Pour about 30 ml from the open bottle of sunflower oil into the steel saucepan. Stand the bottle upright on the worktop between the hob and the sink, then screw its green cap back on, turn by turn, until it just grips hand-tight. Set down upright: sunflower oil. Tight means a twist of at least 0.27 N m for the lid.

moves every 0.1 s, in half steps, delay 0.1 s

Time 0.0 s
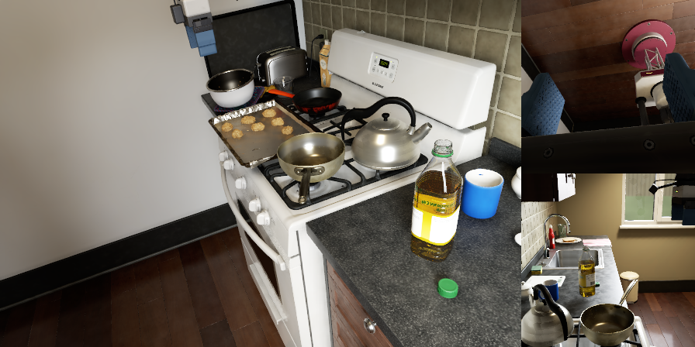C532 R457547469500600500535500406094e339496367

hold
R509506492503500497500
R520514481506502494500
R536526465510504486500
R553540451514504481500
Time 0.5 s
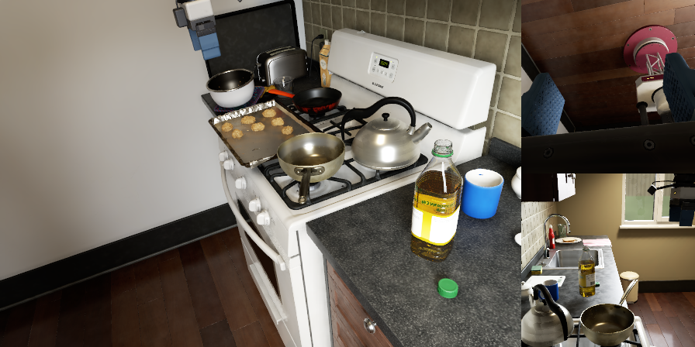C532 R460549466504600503534502406094e338496365

R564548440518504476500
R568550435519504472500
R571550432518506470500
R572550430516506469500
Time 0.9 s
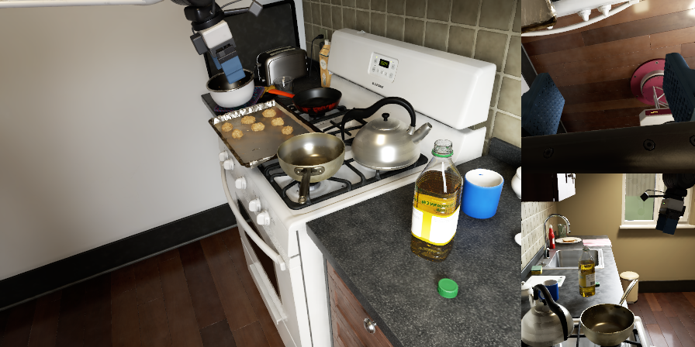C532 R474560453522596515532508406094e336494358

R571552432516506469500
R571550432514506469500
R572552430512506468500
R572550428512506468500
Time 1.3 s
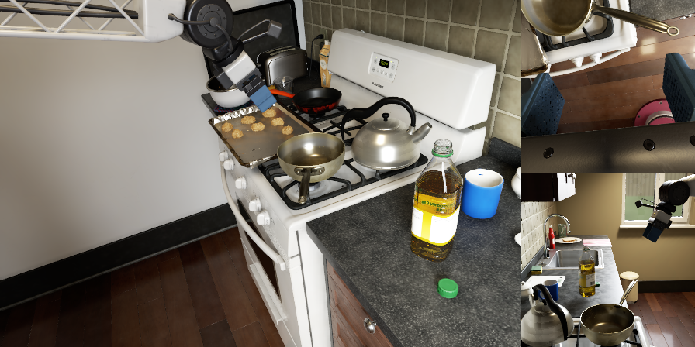C532 R490571439543587524530511405094e334494353

R574550431510506468500
R572550430511506466500
R572550430509506465500
R572550428507508464500
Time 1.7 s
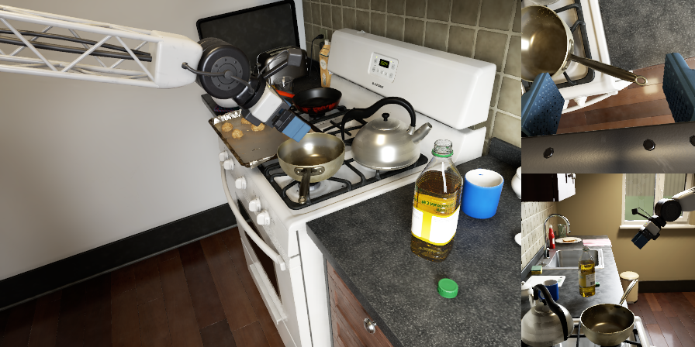C532 R505582423563572528529512405094e337496350

R572550428506508466500
R570548427506506466500
R570548427504506466500
R571548426503508463500
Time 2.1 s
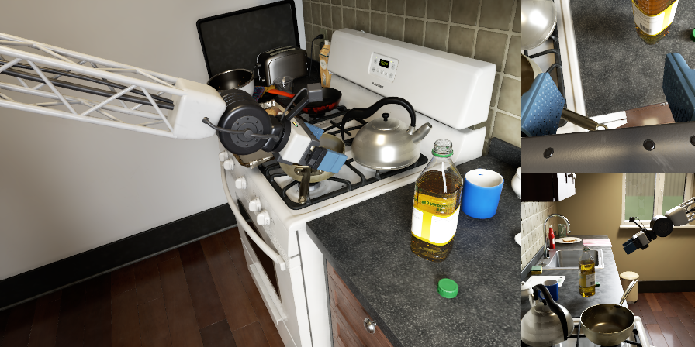C532 R522593406582550527526508404094e347500349

R571550426503508463500
R572550424502508465500
R570546427500508465500
R569550431500508465500
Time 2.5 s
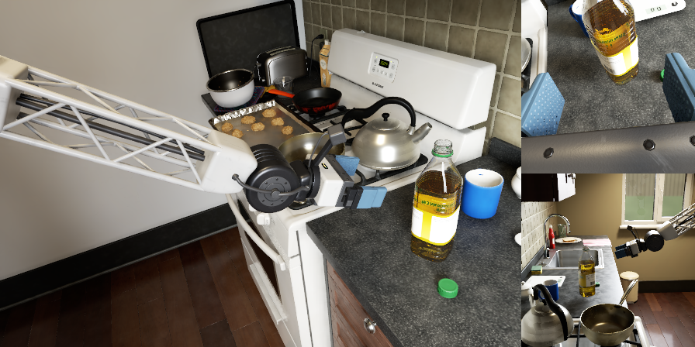C532 R535602392592530523523504403094e357504349

R565544451501496471500
R557536484499478483500
R545526512500468492500
R534518525501464498500
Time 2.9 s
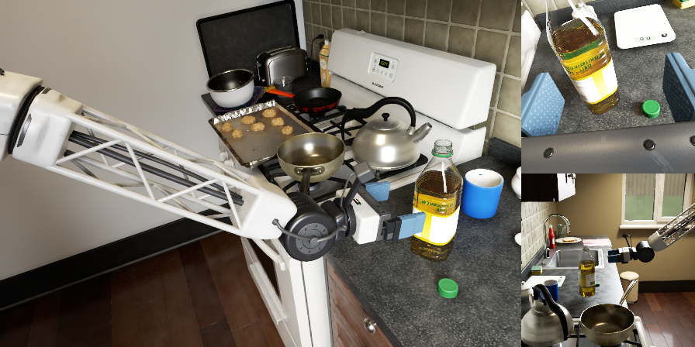C532 R548610385594514531531500405094e374512348

R528516532500460500500
R528512532500460500500
R523512526499468502500
R517508520499476502500
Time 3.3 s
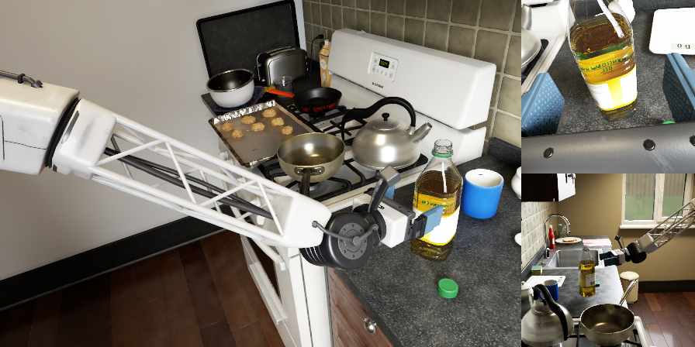C532 R554614391582514556556500417094e385517346

R509504511500484500500
R503504505
hold
hold
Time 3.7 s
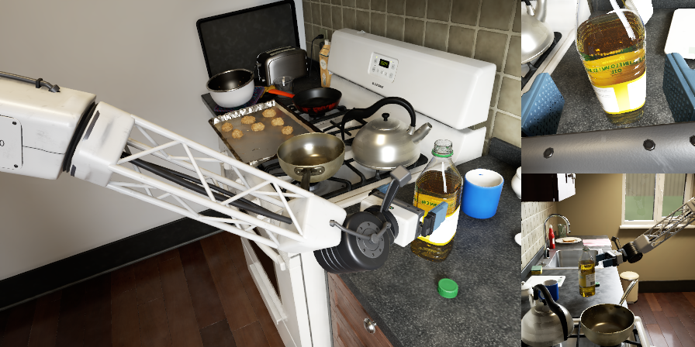C532 R556615393576514563564500423094e390519346

R502500501
R510504507503500497500
R522510515504500495500
R531516522506500494500
R535518528507500492500
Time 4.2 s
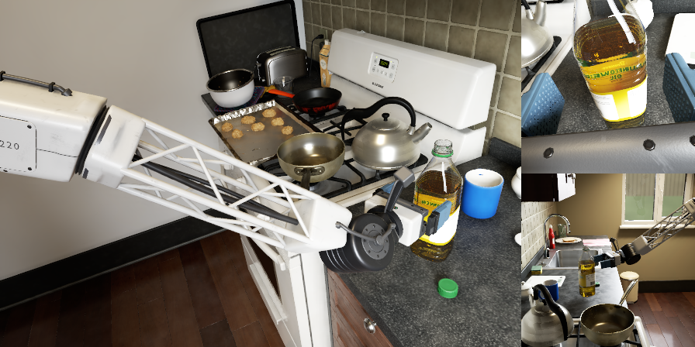C532 R559616396576511564564500423094e392521347

R537522530507500492500
R537518528507500492500
R537522528506500494500
R534522527504500495500
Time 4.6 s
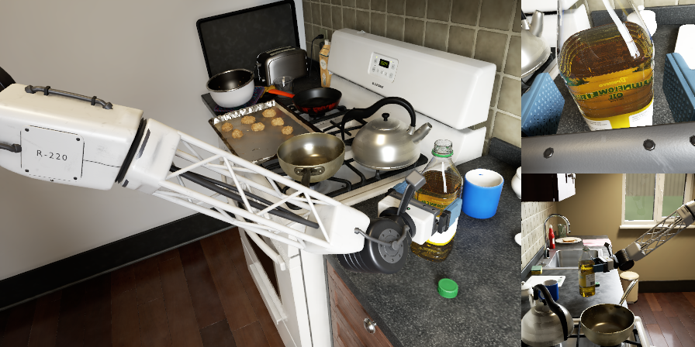C532 R568621403577502564564500423094e403530351

R527520521503502497500
R518512516
R510506509501500498500
hold
